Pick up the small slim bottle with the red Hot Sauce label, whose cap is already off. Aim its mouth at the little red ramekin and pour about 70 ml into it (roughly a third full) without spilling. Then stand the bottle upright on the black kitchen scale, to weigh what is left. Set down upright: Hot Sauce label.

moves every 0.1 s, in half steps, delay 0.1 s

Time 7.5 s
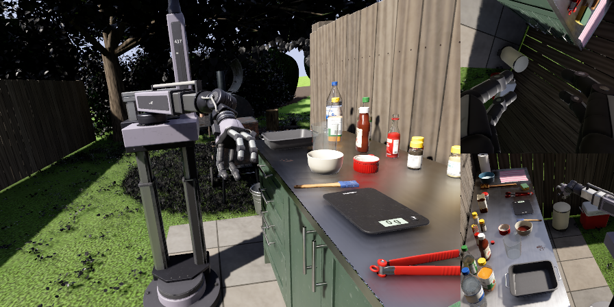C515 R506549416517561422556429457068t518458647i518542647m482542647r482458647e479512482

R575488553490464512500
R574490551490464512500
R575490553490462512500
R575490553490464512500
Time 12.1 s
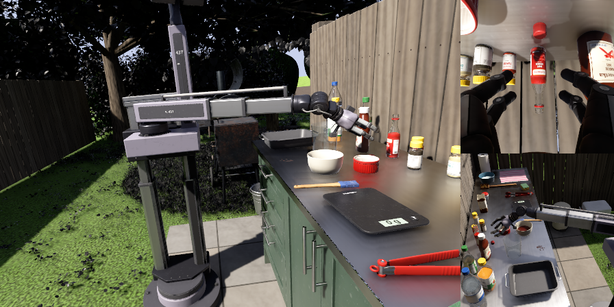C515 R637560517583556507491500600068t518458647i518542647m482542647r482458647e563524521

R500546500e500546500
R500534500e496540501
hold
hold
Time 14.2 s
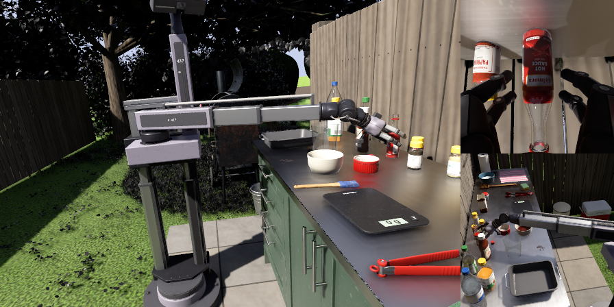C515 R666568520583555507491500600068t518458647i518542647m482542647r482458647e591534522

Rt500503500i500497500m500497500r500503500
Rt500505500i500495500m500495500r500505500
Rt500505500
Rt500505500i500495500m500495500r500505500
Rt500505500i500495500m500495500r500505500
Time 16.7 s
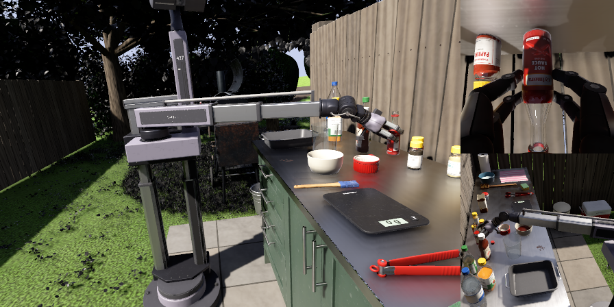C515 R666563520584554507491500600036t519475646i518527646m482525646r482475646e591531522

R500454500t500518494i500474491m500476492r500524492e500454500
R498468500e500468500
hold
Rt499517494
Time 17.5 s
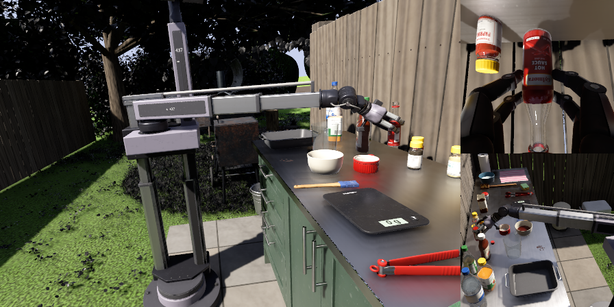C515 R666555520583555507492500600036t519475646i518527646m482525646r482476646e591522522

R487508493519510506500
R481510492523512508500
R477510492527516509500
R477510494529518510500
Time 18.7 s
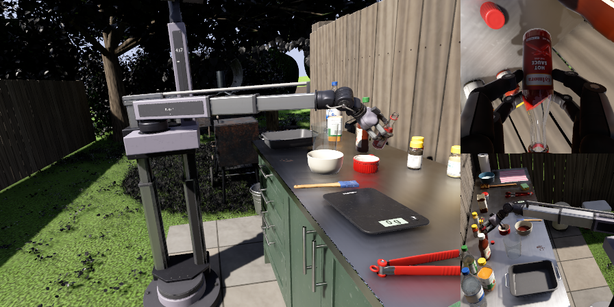C515 R654560516576562517528445578036t519475646i518527646m482525646r482476646e584522514

R479500492531518508500
R476500495531518508500
R470500496531516510500
R466502496533516510500
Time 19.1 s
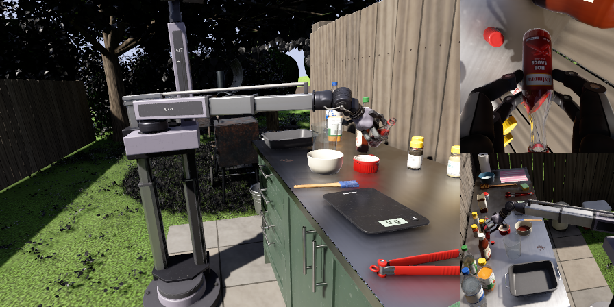C515 R650560514575563522541431559036t519475646i518527646m482525646r482476646e581522510

R458502498530518512500
R449502502530518512500
R442504507526516511500
R439506509522514512500
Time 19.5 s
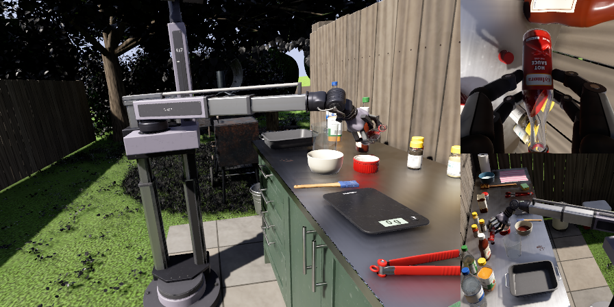C515 R638561514572564527555424535036t519475646i518527646m482525646r482476646e571522507

R444506507517512509500
R449504509511508508500
R462504507507506505500
R477502506505504505500
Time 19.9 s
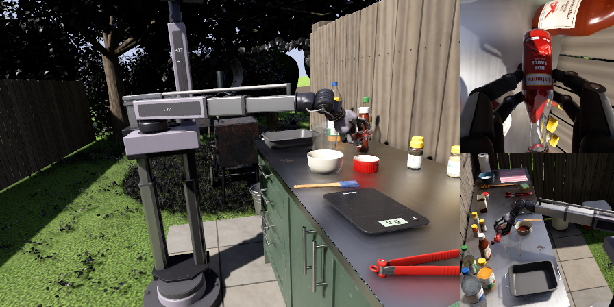C515 R628562516569566528562425524036t519475646i518527646m482525646r482476646e562522508

R487502504
R496500501
hold
hold
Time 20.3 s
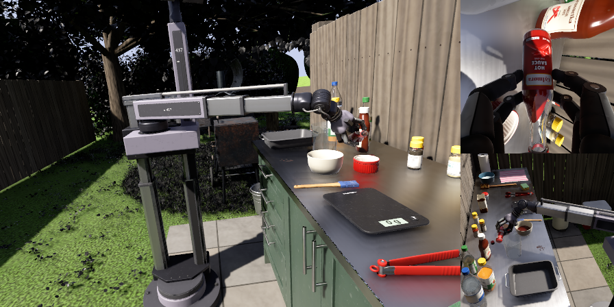C515 R626563516569567528563426523036t519475646i518527646m482525646r482476646e561522509

R508498502509508504500
R514498501517518505500
R518500499523522508500
R519500498523522508500
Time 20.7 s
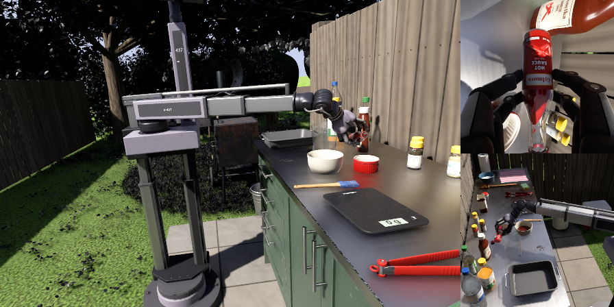C515 R628563516569567528567426511036t519475646i518527646m482525646r482476646e563522509

R521498496525524509500
R520498494523522508500
R515498495519520508500
R513500494515516505500
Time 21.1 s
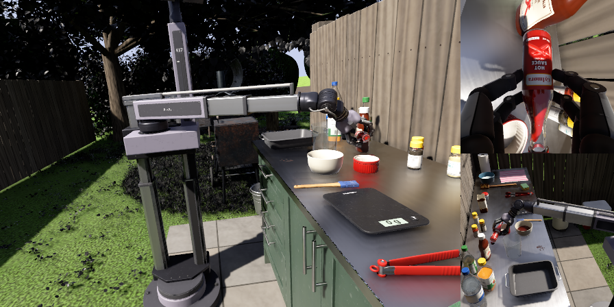C515 R633563515569567528572432486036t519475646i518527646m482525646r482476646e568521508

R509498496513512505500
R507500495509508504500
R505498497506506501500
R502500498504504501500
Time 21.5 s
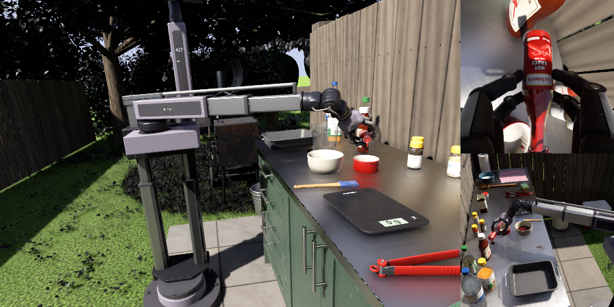C515 R635563515569567527572435476036t519475646i518527646m482525646r482476646e569521507

R502500500504502501500
R502500498504502501500
R502500498504504501500
hold
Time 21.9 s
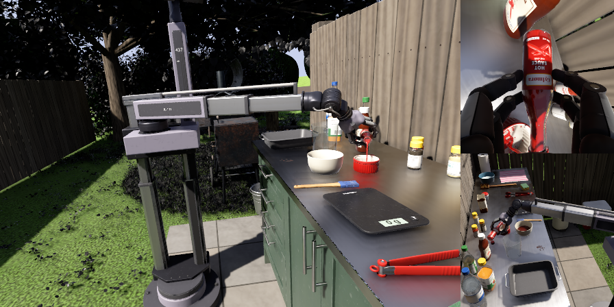C515 R635563514569567528573437473036t519475646i518527646m482525646r482476646e570521507

R502500500504502501500
R502500498504502501500
R502500498504504499500
R500500498
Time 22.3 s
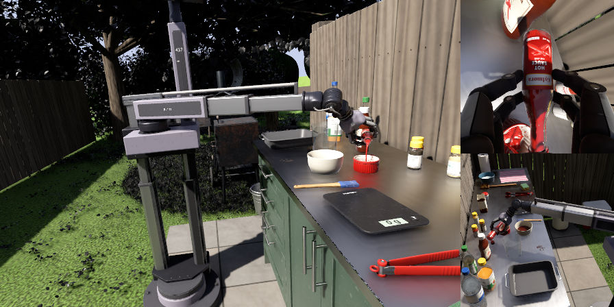C515 R636563514569567528573438470036t519475646i518527646m482525646r482476646e571521507

R500498498504504501500
R502498498
R502498498504502503500
R502500498504502501500
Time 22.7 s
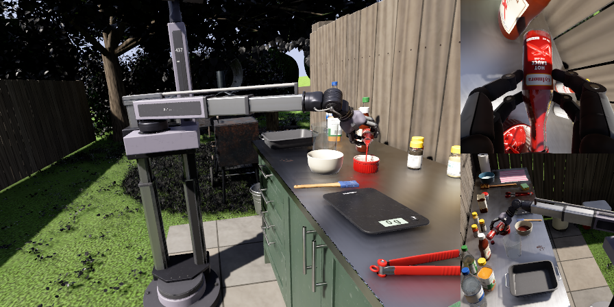C515 R636563514569567528572439467036t519475646i518527646m482525646r482476646e571521506

R502500498504504501500
R502500498502504500500
R502500498502504500500
R502500498504504501500
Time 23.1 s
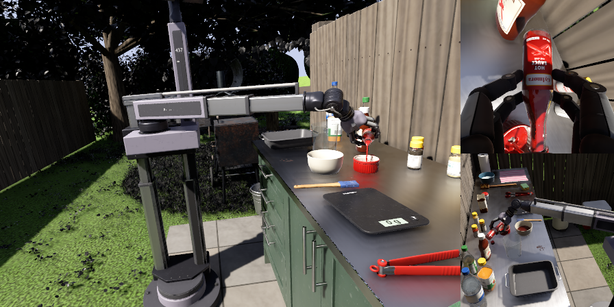C515 R637563514569567527572441464036t519475646i518527646m482525646r482476646e572522506

R502500498
R502500498504502501500
R502500498504504501500
R502498498504504501500
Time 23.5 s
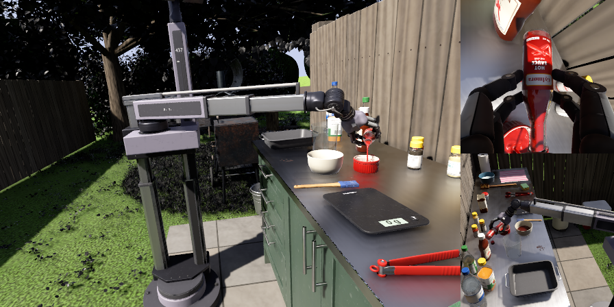C515 R638563513569567528572442461036t519475646i518527646m482525646r482476646e572522506

R502498498504502501500
R503500496504502501500
R501500496504504501500
R500500498504504501500
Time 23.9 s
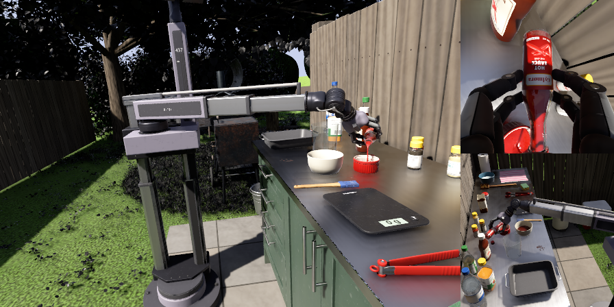C515 R638563513569567528571444457036t519475646i518527646m482525646r482476646e573522505

R502500498504504501500
R502500498504504501500
R502500498504504501500
R502500498504504501500
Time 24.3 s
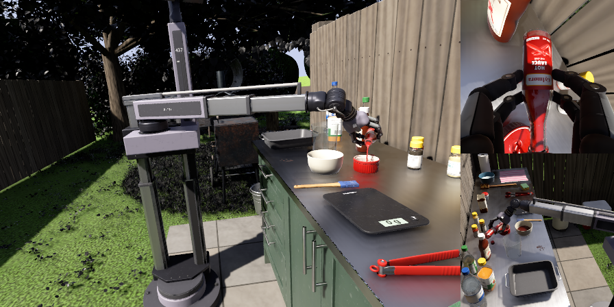C515 R639563513569567528571446454036t519475646i518527646m482525646r482476646e573522505

R503500496504502501500
R503500496504502501500
R502500498504504501500
R502500498504504501500
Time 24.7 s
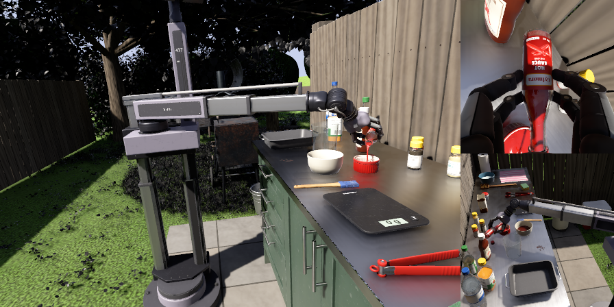C515 R639563512569567528570448451036t519475646i518527646m482525646r482476646e574522504

R502500498504504501500
hold
R495500503494496499500
R490500508487488495500
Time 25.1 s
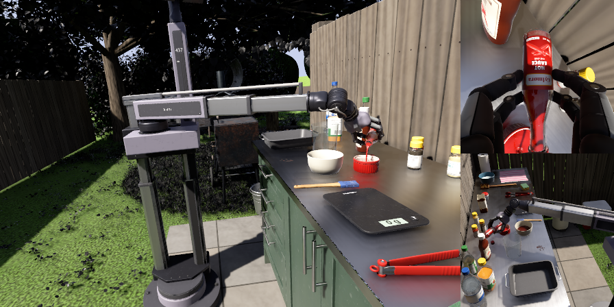C515 R640563512569567528570448450036t519475646i518527646m482525646r482476646e574522505

R486498511483482493500t500518493i501474490m501477492r501523491
R484498511479480492500
R480500510477478492500
R480500510477478492500
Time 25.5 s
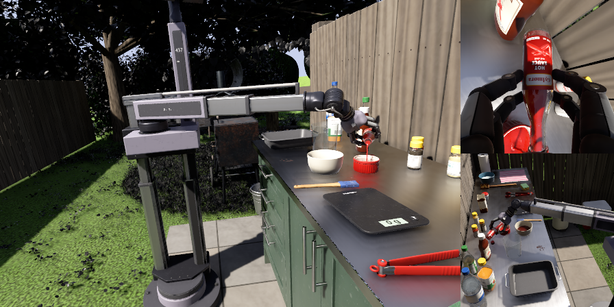C515 R637563514569567528572440466036t519475646i518527646m482525646r482476646e572522506

R480500508477476492500
R482500509477478492500
R482500507477480492500
R485500505481482492500
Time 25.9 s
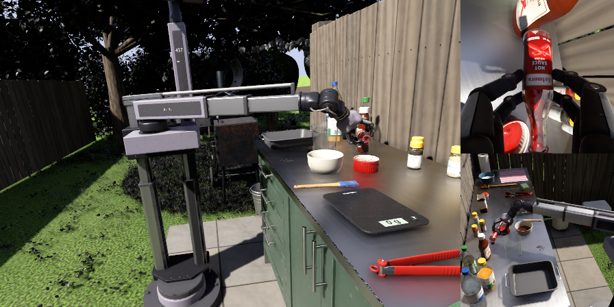C515 R633563516569567528571431488036t519475646i518527646m482525646r482476646e568522508

R489500502489488496500i501474491m501477493r501523492
Ri501474491m501477493r501523492
Ri501474491m501477493r501523492
Ri501474491m501477492r501523492
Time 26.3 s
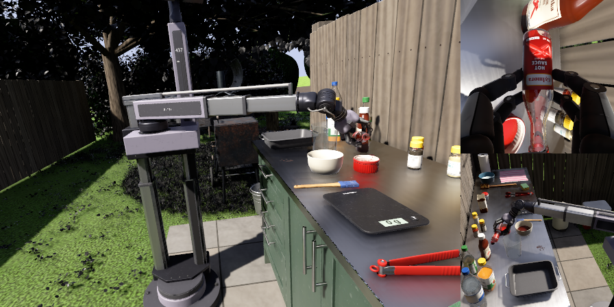C515 R631563516569567528570429499036t519475646i518527646m482525646r482476646e566522509

Ri501474491m501477492r501523492
Ri501474491m501477492r501523492
Ri501474491m501477492r501523492
Ri501474491m501477492r501523492
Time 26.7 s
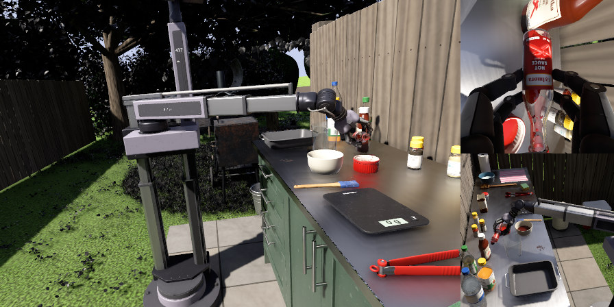C515 R631563516569567528570429498036t519475646i518527646m482525646r482476646e566522509

Ri501474491m501477492r501523492
R492498486496500497500i501474491m501477492r501523492
R483494470489500492500i501474491m501477492r501523492
R471490448482500488500i501474491m501477492r501523492
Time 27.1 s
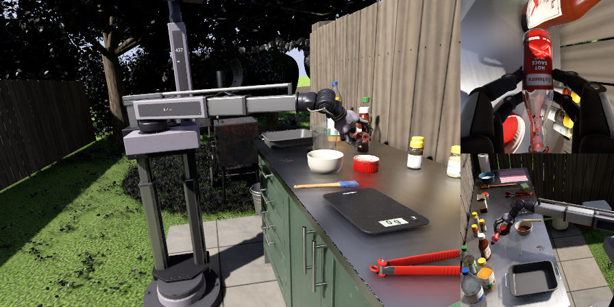C515 R630562514570567526569428500036t519475646i518527646m482525646r482476646e565522508

R464488434478500486500i501474491m502477492r502523492
R455484416473502483500i502474491m502477492r502523492
R451482407468502484500i502474491m502477492r502523492
R448482400466500485500t499518494i502474491m502477492r502523492
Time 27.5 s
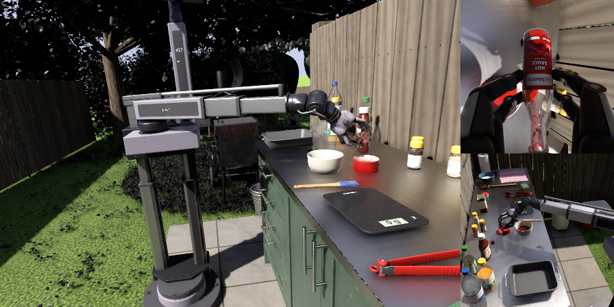C515 R623559498577562515560421513036t519475646i518527646m482525646r482476646e555522502

R449484403466500487500i502474491m502477492r502523492
R448486398461500489500i502474491m502477492r502523492
R450486401461502492500i502474491m502477492r502523492
R453490405462502499500i502474491m502477492r502523492
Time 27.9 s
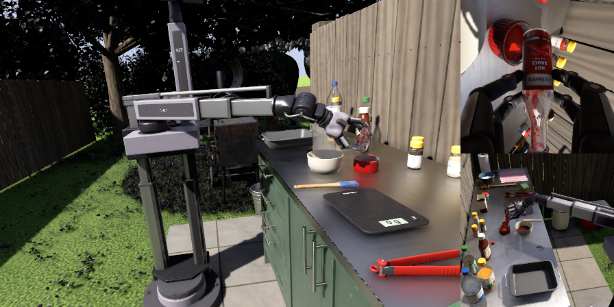C515 R611556474583555498552423536036t518475646i518527646m482525646r482476646e539522489

R455494408461502503500i502474491m502477492r502523492
R458498412460500505500i502474491m502477492r502523492
R459502415462500509500i502474491m502477492r502523492
R463504419463502511500i502474491m502477492r502523492
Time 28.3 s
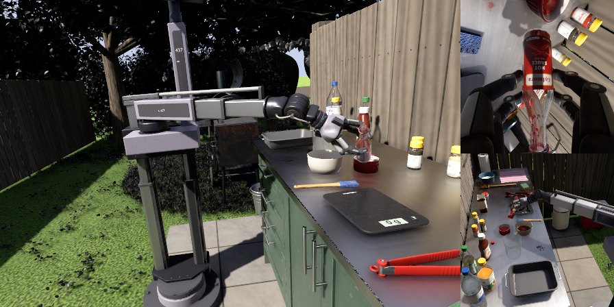C515 R604555457582554484553435554036t518475646i518527646m482525646r482476646e534522482

R466502424463502513500i502474491m502477492r502523492
R466506424464502518500i502474491m502477492r502523492
R467508427466502520500i502474491m502477492r502523492
R469508427465502522500i502474491m502477492r502523492
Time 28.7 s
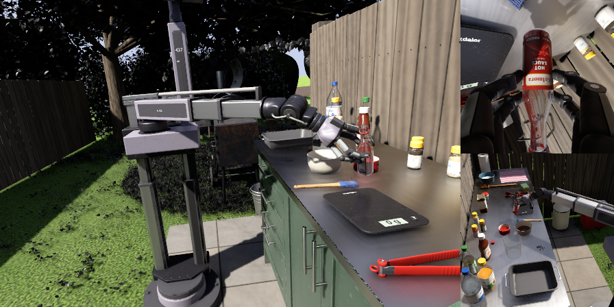C515 R596556438575557467561461569036t519475646i518527646m482525646r482476646e530521474

R469506429467502522500i502474491m502477492r502523492
R472504434472502521500i502474491m502477492r502523492
R475504440474500519500i502474491m502477492r502523492
R479502451479500516500i502474491m502477492r502523492
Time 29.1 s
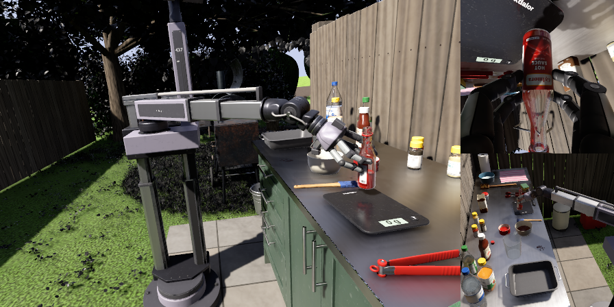C515 R591557424567558455565484575036t519475646i518527646m482525646r482476646e530521469

R481500462483502513500i502474491m502477492r502523492
R485500471488502510500i502474491m502477492r502523492
R492500480491500506500i502474491m502477492r502523492
R496500489495500503500i502474491m502477492r502523492
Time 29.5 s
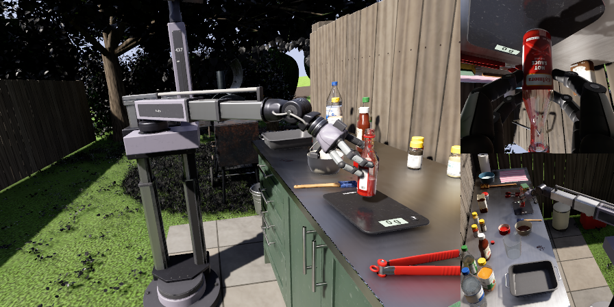C515 R587558416562559448566498575036t519475646i518527646m482525646r482476646e530521465

Ri502474491m502477492r502523492
Ri502474491m502477492r502523492
Ri502474491m502477492r502523492
Ri502474491m502477492r502523492
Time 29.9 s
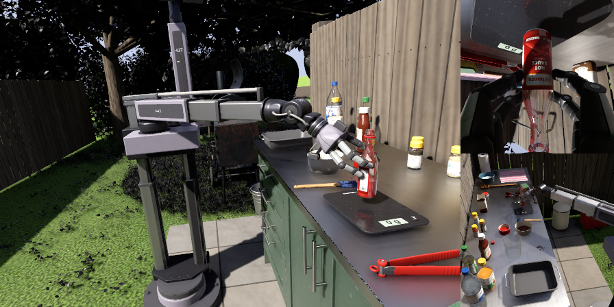C515 R587558415561558447566500575036t519475646i518527646m482525646r482476646e530522464

Ri502474491m502477492r502523492
Ri502474491m502477492r502523492
Ri502474491m502477492r502523492
R500500500i502474491m502477492r502523492
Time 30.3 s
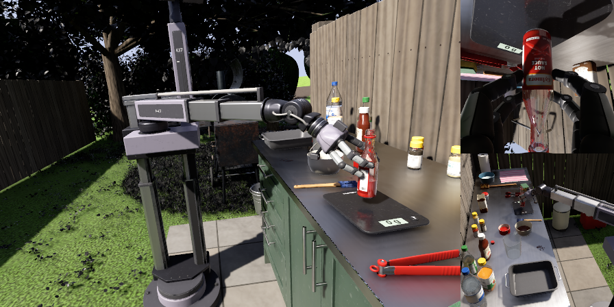C515 R587558415561558447566500575036t519475646i518527646m482525646r482476646e530522464

R500504500i502474491m502477492r502523492
R498506500i502474491m502477492r502523492
R498506500i502474491m502477492r502523492e500508502
R500506500i502474491m502477492r502523492e500510502
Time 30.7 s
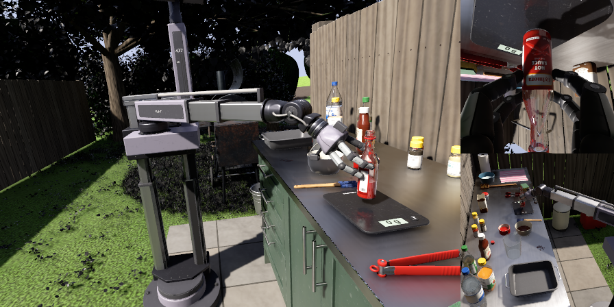C515 R587558415561559447566500575036t519475646i518527646m482525646r482476646e530522464

R500510502i502474491m502477492r502523492e500512502
R500510502i502474491m502477492r502523492e500512502
R500510500i502474491m502477492r502523492e500512502
R500508500i502474491m502477492r502523492e502510500
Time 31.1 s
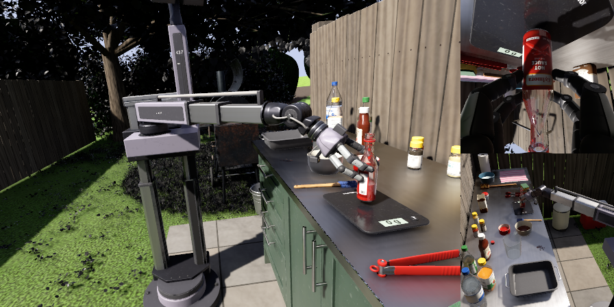C515 R587561415561558447566500575036t519475646i518527646m482525646r482476646e530525464

R500510500i502474491m502477492r502523492e500510500
R500508500i502474490m502477492r502523492e500510500
R500508500i502474490m502477492r502523492e500510500
R500506500i502474491m502477492r502523492e500508502
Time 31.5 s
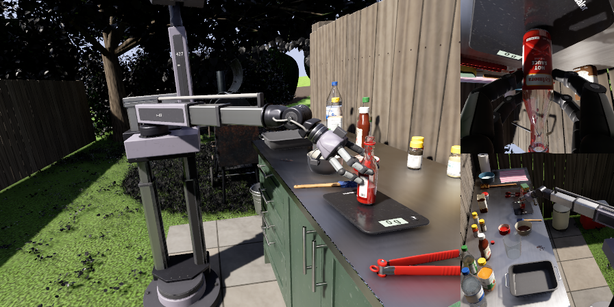C515 R587562415561558447566500575036t519475646i518527646m482525646r482476646e530526464

R500506500i502474491m502477492r502523492e500508502
R500504500i502474491m502477492r502523492e500506502
R498504502i502474490m502477492r502523492e500506502
R500498500i502473490m502477492r502523492
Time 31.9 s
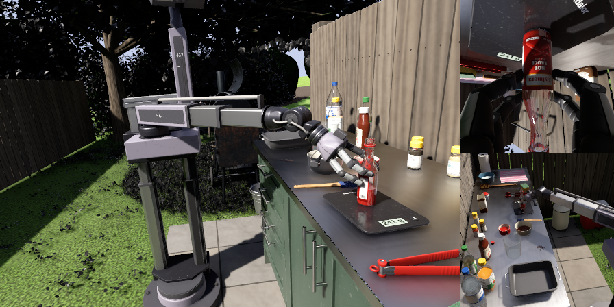C515 R587563415561558447566500575036t518475646i518527646m482525646r482476646e530528464

Ri502474490m502477492r502523492
Ri502474491m502477492r502523492
Ri502474491m502477492r502523492
Ri502474490m502477492r502523492
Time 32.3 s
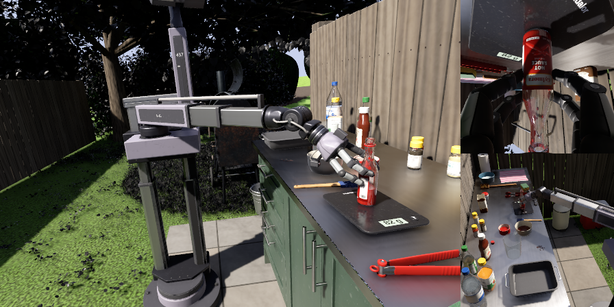C515 R587563415561558447566500575036t518475646i518527646m482525646r482476646e531527464

R500502500t500515495i502477492m502480493r502519493
Rt500506498i501490498m501491498r501508498
Rt500499500i500501500m500501500r500500501
Rr500499500
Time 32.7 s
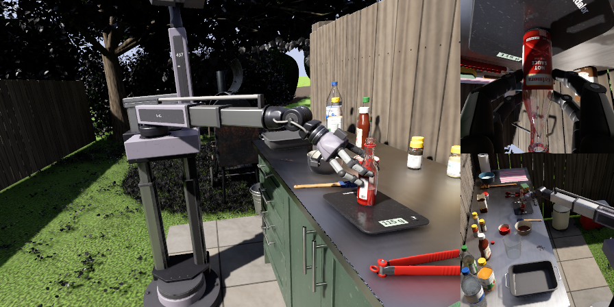C515 R587563415561559447566500575037t519475646i518528647m482525646r482475646e531527464

Rt500499500i500502500m500502500r500499500
Rt500498500i500502500m500502500r500498499
Rt500496500i500504500m500504500r500495500
Rt500490500i500509500m500510500r500489500
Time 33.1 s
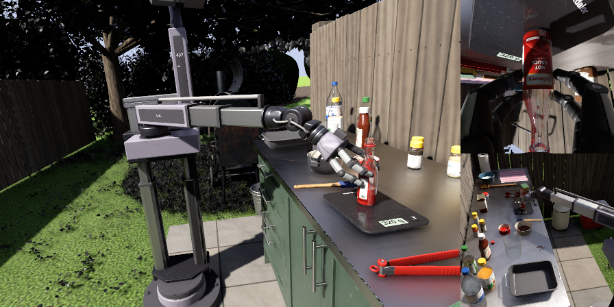C515 R587563415561559447566500575043t519472646i518531647m482529647r482472646e531527464

Rt500486500i500513500m500513500r500486500
Ri500509500m500511500
Rr500493500
hold
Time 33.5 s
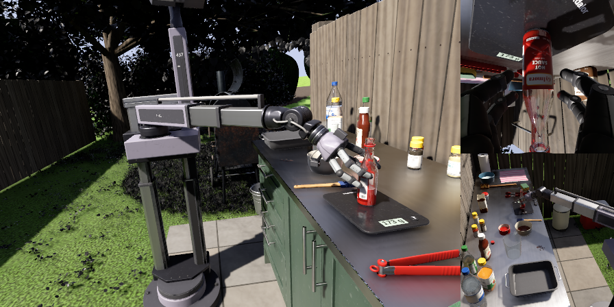C515 R587563415561559447566500575067t519459646i518541647m482541647r482460646e531527464

R498500502
R488500510
R475500524
R460498537
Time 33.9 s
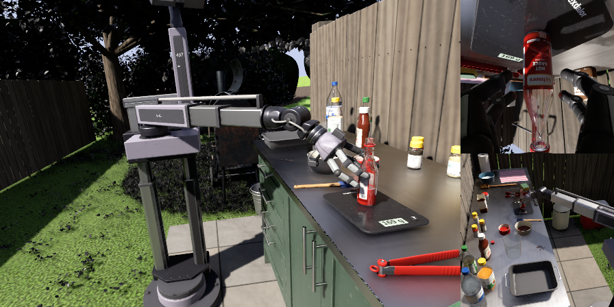C515 R585563417561559447566500575068t519458646i518542647m482542647r482458647e530527465

R448498547498500498500
R441496554496500497500
R438494557496500497500
R443492554
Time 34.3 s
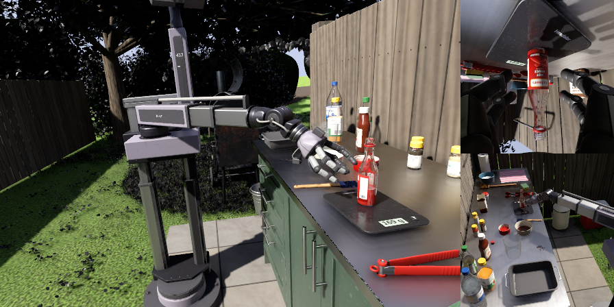C515 R572562428562557446566500575068t519458646i518542647m482542647r482458647e515528478

R448492547498500498500
R458494537497500495500
R470496527
R485498515
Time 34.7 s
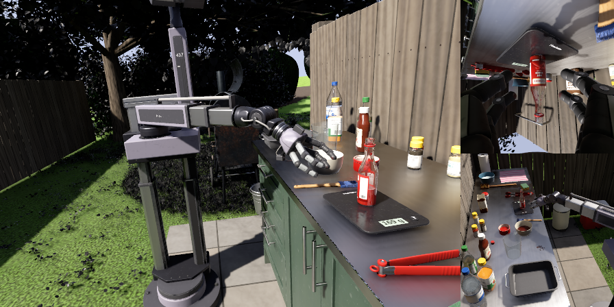C515 R563561436564554445566500575068t519458646i518542647m482542647r482458647e505528486

R495498505
hold
hold
hold
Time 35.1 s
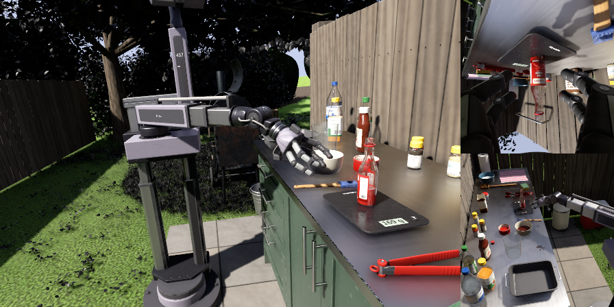C515 R562561437564554445566500575068t519458646i518542647m482542647r482458647e505527487

hold
hold
hold
hold
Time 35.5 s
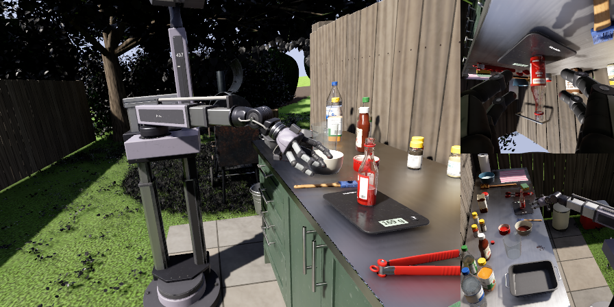C515 R562561437564554445566500575068t519458646i518542647m482542647r482458647e505527487

hold
hold
hold
hold
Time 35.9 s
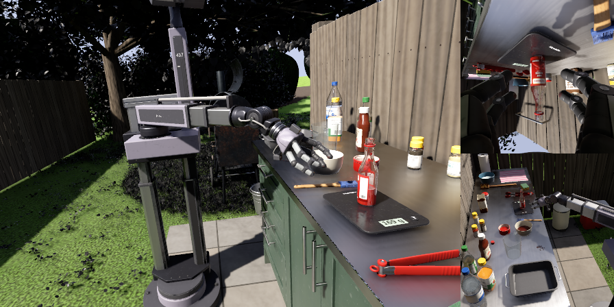C515 R562561437564554445566500575068t519458646i518542647m482542647r482458647e505527487

hold
hold
hold
hold
